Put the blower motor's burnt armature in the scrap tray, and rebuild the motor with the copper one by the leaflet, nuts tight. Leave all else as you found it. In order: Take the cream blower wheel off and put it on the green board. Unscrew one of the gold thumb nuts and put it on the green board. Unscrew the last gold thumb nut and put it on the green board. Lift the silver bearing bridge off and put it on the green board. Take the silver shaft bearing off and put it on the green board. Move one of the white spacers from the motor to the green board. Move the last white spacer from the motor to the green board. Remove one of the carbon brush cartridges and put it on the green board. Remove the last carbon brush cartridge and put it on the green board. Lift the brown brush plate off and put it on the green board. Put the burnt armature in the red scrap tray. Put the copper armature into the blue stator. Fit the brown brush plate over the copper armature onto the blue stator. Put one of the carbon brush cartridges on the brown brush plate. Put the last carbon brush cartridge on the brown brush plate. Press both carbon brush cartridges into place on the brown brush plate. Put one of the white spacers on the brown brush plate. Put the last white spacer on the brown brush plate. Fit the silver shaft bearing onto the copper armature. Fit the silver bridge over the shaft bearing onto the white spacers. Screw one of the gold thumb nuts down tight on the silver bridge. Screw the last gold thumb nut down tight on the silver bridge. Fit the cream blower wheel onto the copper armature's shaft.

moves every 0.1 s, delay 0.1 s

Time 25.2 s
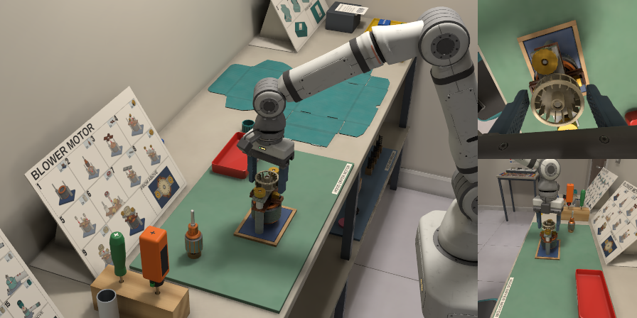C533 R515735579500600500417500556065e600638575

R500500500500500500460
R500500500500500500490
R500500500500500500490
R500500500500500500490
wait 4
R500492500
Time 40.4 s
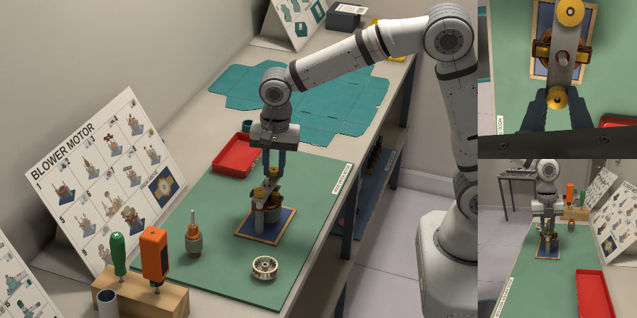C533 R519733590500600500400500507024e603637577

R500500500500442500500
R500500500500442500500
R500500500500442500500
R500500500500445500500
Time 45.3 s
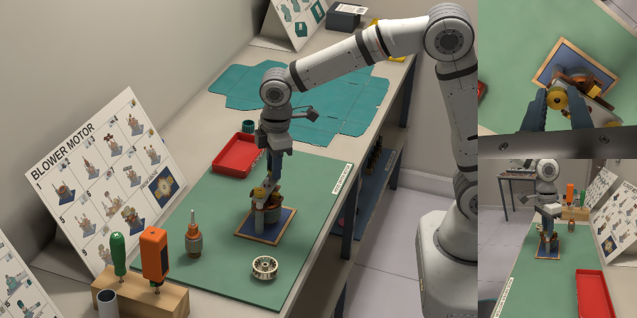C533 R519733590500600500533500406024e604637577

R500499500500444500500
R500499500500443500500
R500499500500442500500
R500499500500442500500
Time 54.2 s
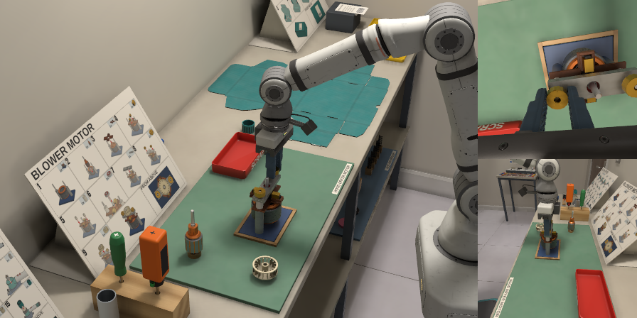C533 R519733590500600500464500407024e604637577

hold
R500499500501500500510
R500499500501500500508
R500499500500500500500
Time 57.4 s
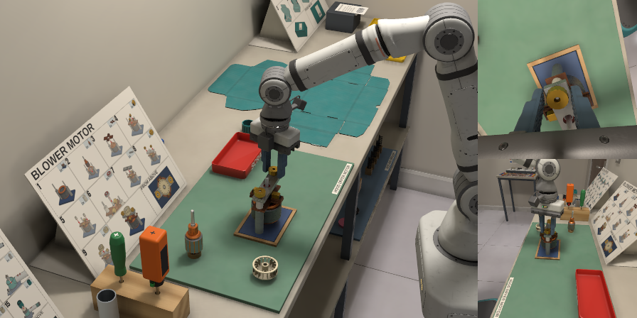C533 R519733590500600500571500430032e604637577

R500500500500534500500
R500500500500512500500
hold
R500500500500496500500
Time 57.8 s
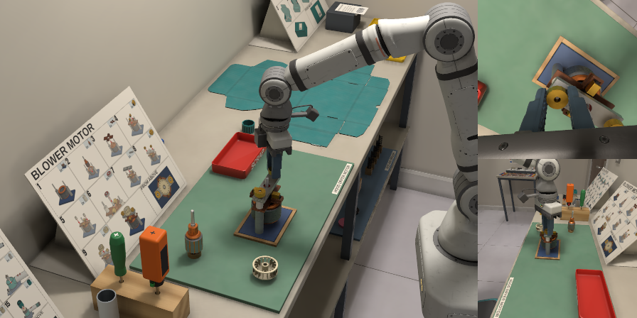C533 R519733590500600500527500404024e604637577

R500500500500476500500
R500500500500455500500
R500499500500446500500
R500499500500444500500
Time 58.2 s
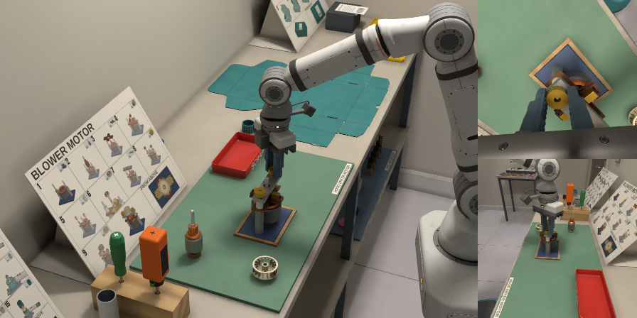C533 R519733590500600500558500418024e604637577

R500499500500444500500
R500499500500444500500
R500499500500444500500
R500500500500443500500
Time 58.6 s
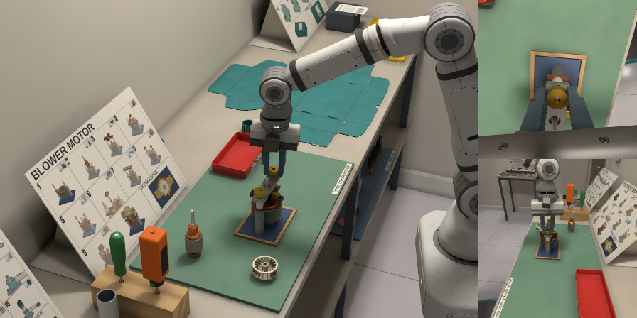C533 R519733590500600500600500499024e604637577

R500499500500443500500
R500499500500444500500
R500499500500444500500
R500499500500444500500
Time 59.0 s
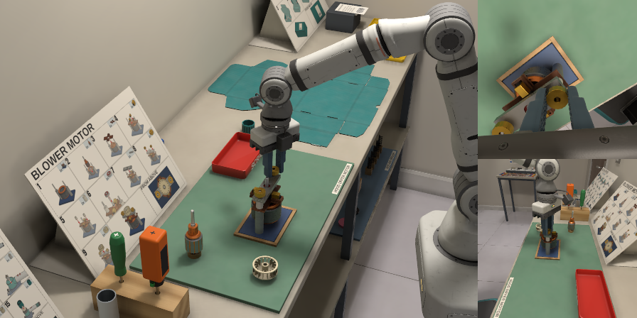C533 R519733590500600500567500574024e604637577

R500499500501443500500
R500500500501443500500
R500500500500444500500
R500499500500444500500
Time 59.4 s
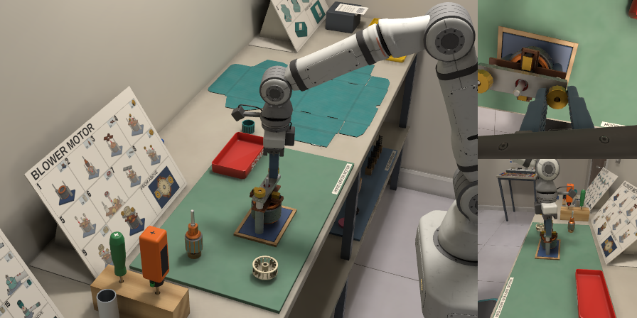C533 R519733590500600500500500600024e604637577

R500499500501443500500
R500499500501443500500
R500499500500444500500
R500499500500444500500
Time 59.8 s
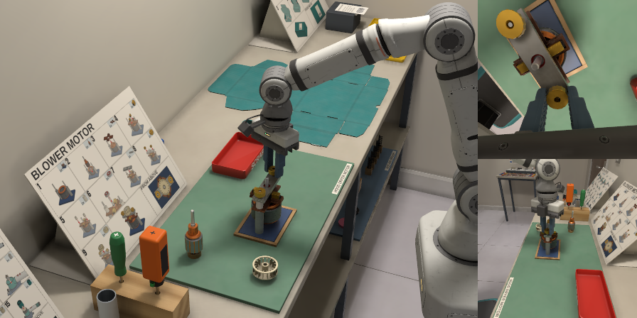C533 R519733590500600500425500566024e604637577

R500499500501444500500
R500498500500444500500
R501498500500444500500
R501499500500448500500
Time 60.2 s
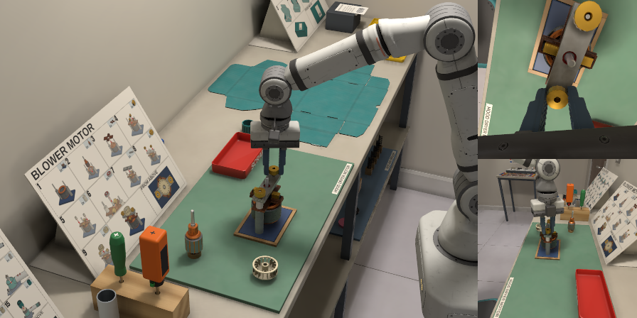C533 R519732590500600500401500488024e604637577

R500497500500468500500
R500496500500489500500
R500497500500498500500
hold
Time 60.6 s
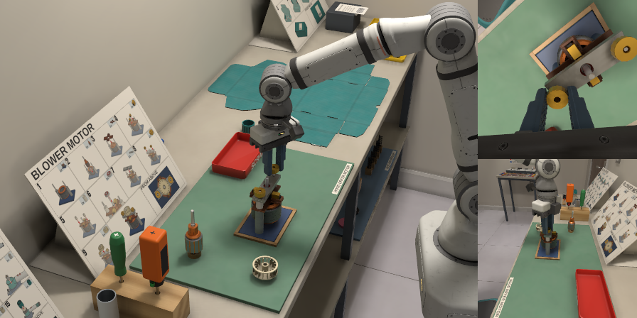C533 R519731590500600500418500442024e604637577

hold
hold
R500488500500504500500
R499480502500508500500
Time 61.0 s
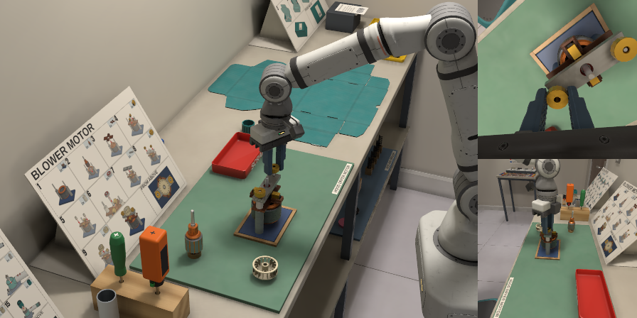C533 R519731590500600500419500442024e604637577

R490487511500513500500
R480502522500519500500
R473517529500524500500
R472525530500527500500
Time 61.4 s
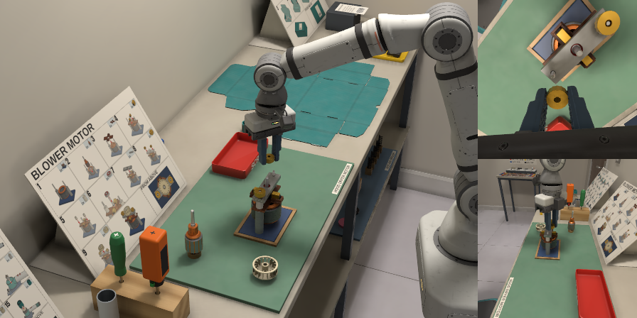C533 R515727594500600500409500459024e601638579

R473532529500528500500
R475536526501528500500
R481540520501528501500
R487544514501527501500
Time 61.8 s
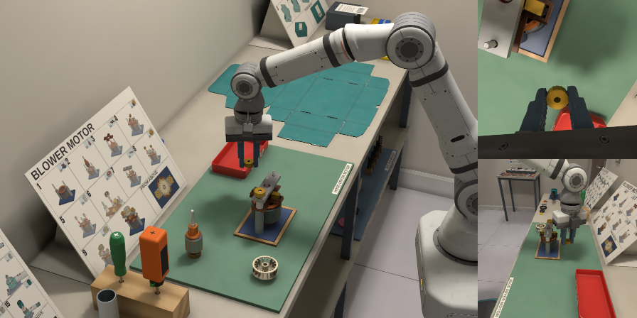C533 R503740607501600500400501499024e586646586

R494543508500524501500
R498537502500520500500
R501526500500513500500
R500516499
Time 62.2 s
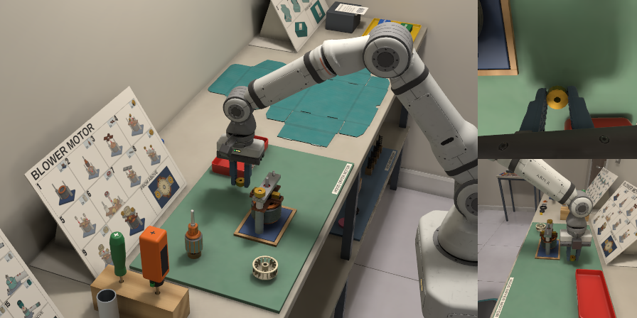C533 R500758610501600500406501535024e577653589

R500507500500501501500
hold
R500501500500500500500
hold
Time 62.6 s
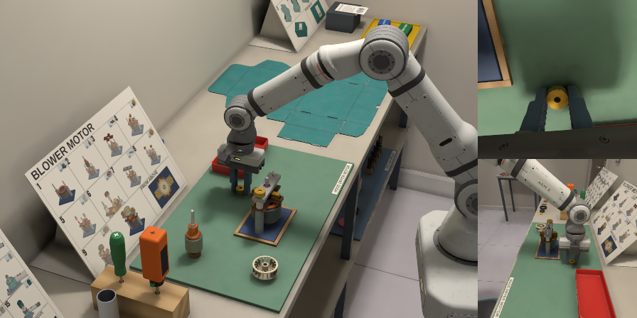C533 R500762610500600500408500539024e576654590

R500501500500500500512
hold
hold
hold
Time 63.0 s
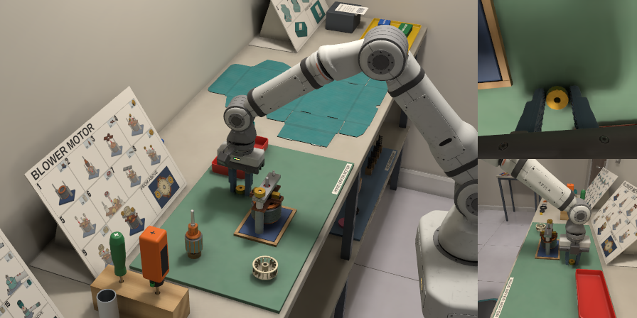C533 R499762610500600500408500540034e576654590

R501498500
R501494500
R500488500500501500500
R500485500500509500500
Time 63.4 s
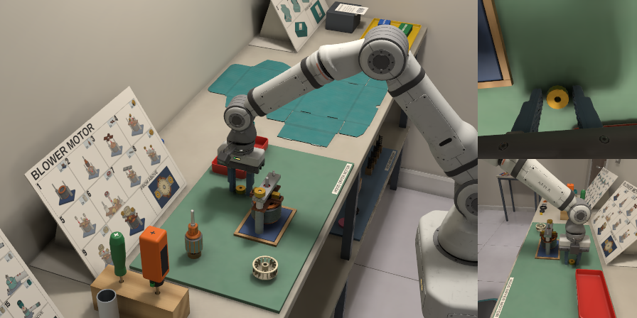C533 R500761610500600500408500540036e577653590

R500484500500519500500
R500479499500530500500
R500474497500539500500
R502471494500546500500
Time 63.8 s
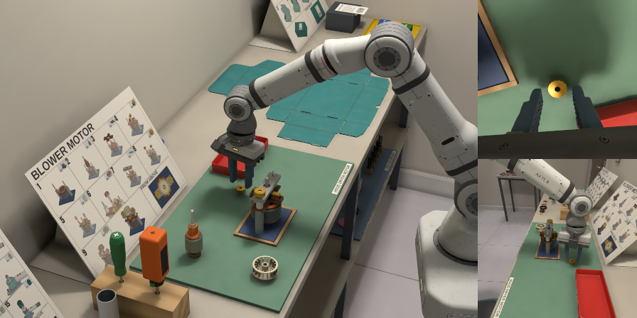C533 R499754610500600500422500562036e579651589

R502470492500550500500
R503470489500552500500
R504472485500553500500
R505474481500553500500
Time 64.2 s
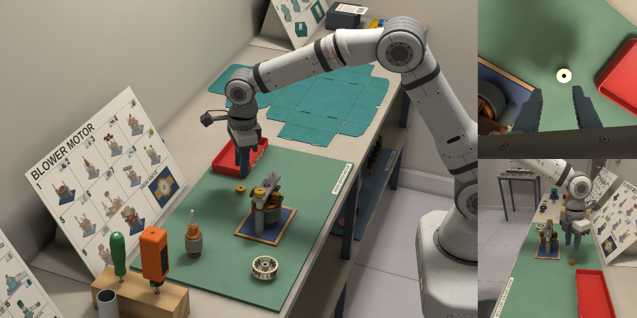C533 R500741607500600500483500599036e584647586

R506476478500552500500
R507480475499552500500
R507483473499552500500
R507486472500553500500
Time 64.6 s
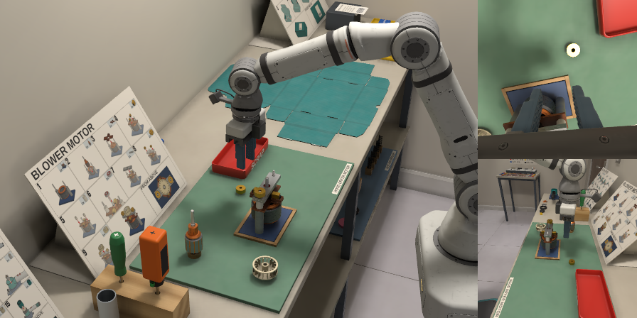C533 R503731597500600500558500582036e590643581

R507489470500553500500
R508491469499552500500
R508494469499552500500
R508498469500553500500
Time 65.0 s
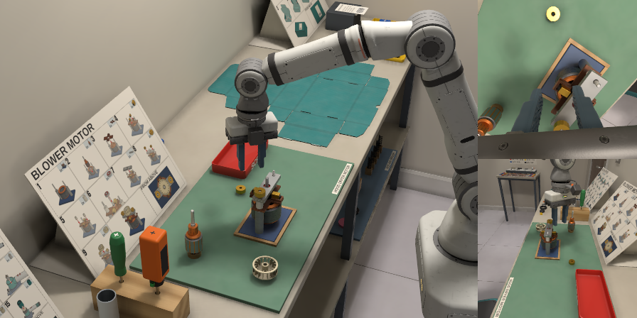C533 R506726585500600500599500517036e595640576

R508502469500552500500
R507507473500549500500
R506511479500544501500
R503514488500535501500
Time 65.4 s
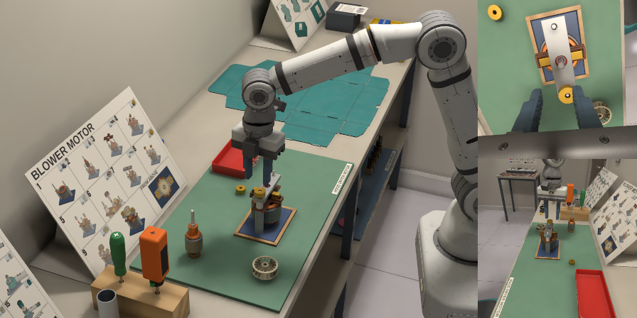C533 R510726572500600500583500444036e598639572

R501513496499526500500
R500512500499516500500
R500509501500507500464
R501505500500502500500
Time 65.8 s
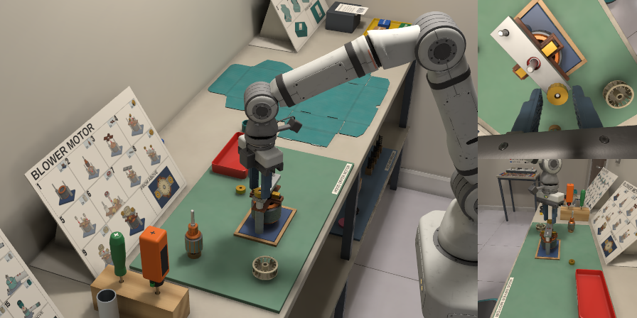C533 R510732569500600500553500415036e597639571

hold
hold
hold
hold
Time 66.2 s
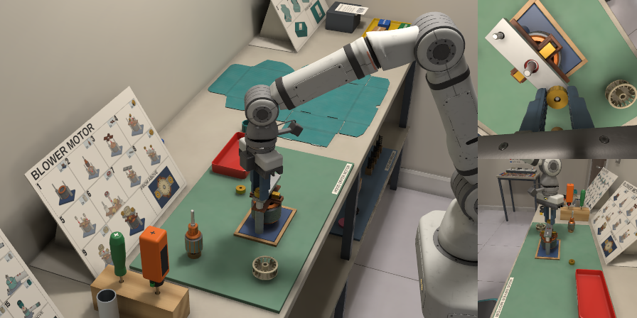C533 R511733569500600500552500414024e597639571

hold
hold
R500501501
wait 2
R500501501500476500500
R500501501500453500500
R500501501500443500500
R500501501500442500500
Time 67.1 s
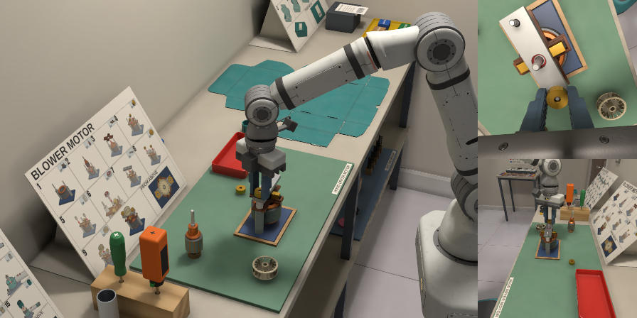C533 R511733569500600500583500445024e597639571

R500501501500442500500
R500501501500443500500
R500501501500443500500
R500501501500442500500
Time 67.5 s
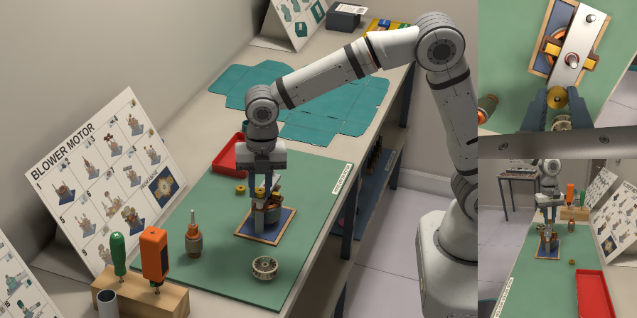C533 R511733569500600500596500526024e597639571

R500501501500442500500
R500501501500442500500
R500501501501442500500
R500501501501442500500
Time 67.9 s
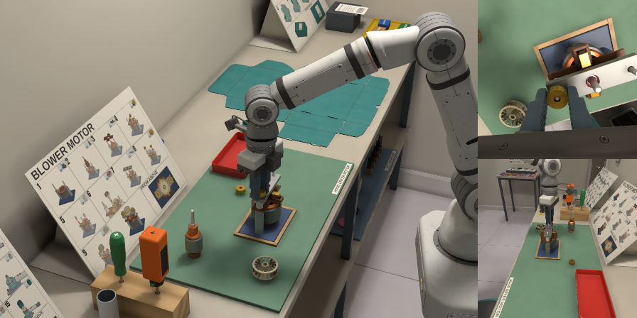C533 R511733569500600500552500585024e597639571

R500501501500442500500
R500501501500443500500
R500501500501443500500
R500501500501442500500
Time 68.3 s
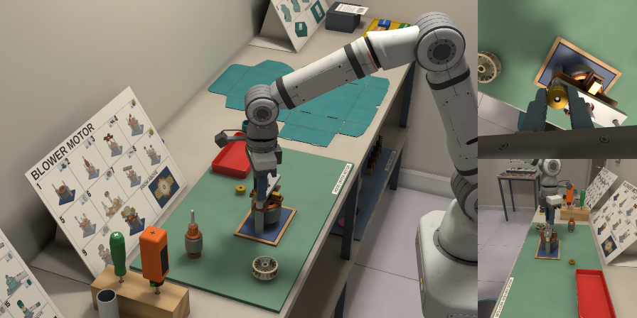C533 R511733569500600500461500592024e597639571

R500501500500442500500
R500501500500442500500
R500501500500442500500
R500501500500442500500
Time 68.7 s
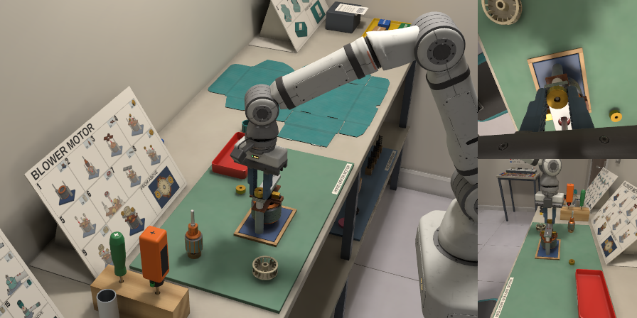C533 R511733569500600500405500530024e597639571

R500501500500442500500
R500501500500442500500
R500501500500443500500
R500501500500443500500
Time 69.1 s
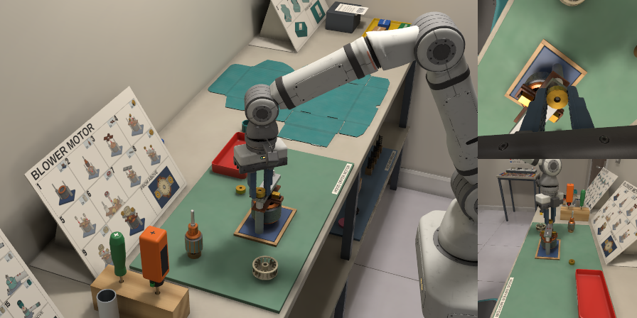C533 R511733569500600500415500448024e597639571

R500501500500442500500
R500501500500446500500
R500501500500466500500
R500501500500487500500
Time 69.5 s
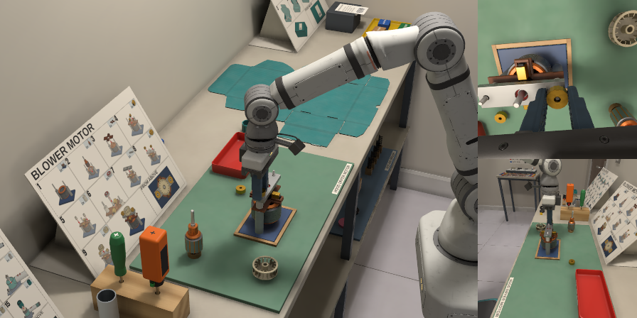C533 R511733569500600500471500404024e597639571

hold
hold
R500501500500500500510
R500501500500500500508
hold
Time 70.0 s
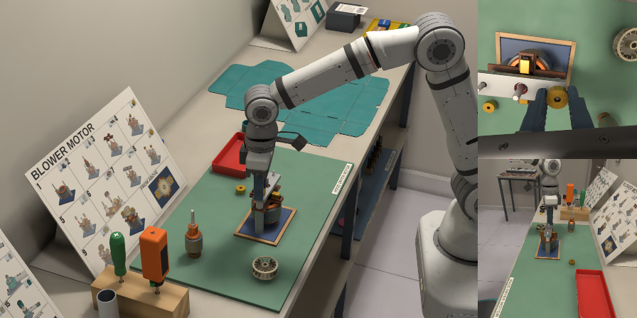C533 R511733569500600500481500402024e597640571

hold
R500500500500504500500
R500500500500524500500
R500500500500545500500
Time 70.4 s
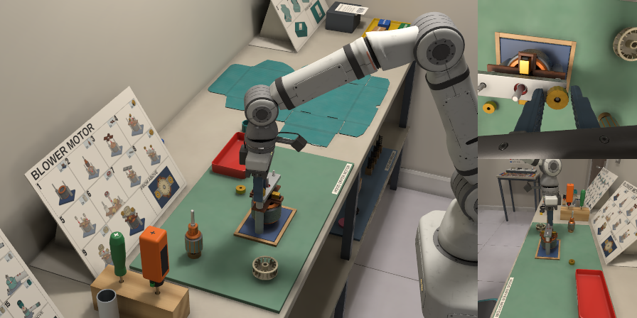C533 R511734569500600500479500402032e596640571

R500499500500556500500
R500499500500558500500
R500500500501558500500
R500500500501558500500
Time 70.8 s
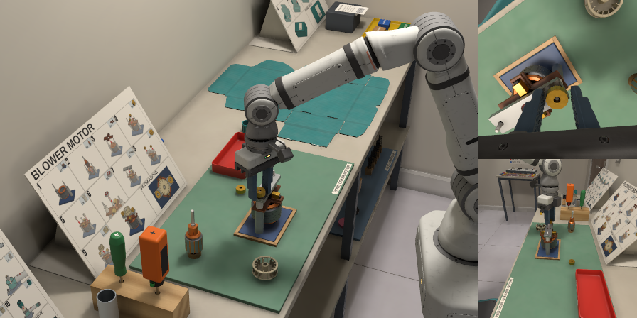C533 R510733569500600500418500443032e597640571

R500500500500558500500
R500500500500558500500
R501500500500558500500
R500500500500558500500
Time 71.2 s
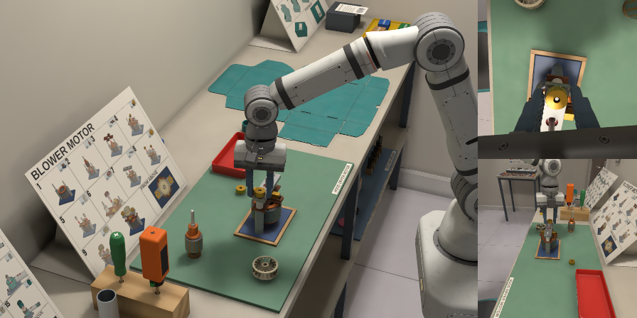C533 R510734569500600500404500526032e596640571

R500499501500558500500
R500500500500558500500
R500500500500558500500
R500500500500558500500
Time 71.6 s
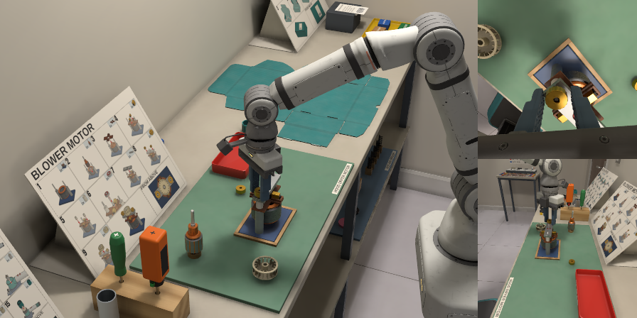C533 R510734569500600500458500591032e596640571

R500500500500558500500
R501500500500558500500
R501500500500558500500
R500499500500558500500
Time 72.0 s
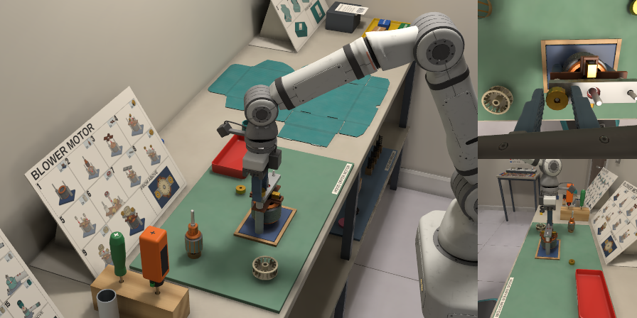C533 R511734569501600500552500586032e597640571

R500499500500558500500
R500500500500558500500
R500500500500558501500
R500500500500558501500
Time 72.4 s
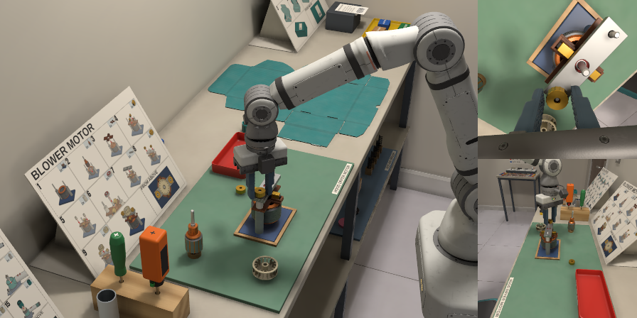C533 R511734569500600500599500516032e597639571

R500499500500558500500
R500500500500558500500
R500500500500558500500
R501500500500554500468
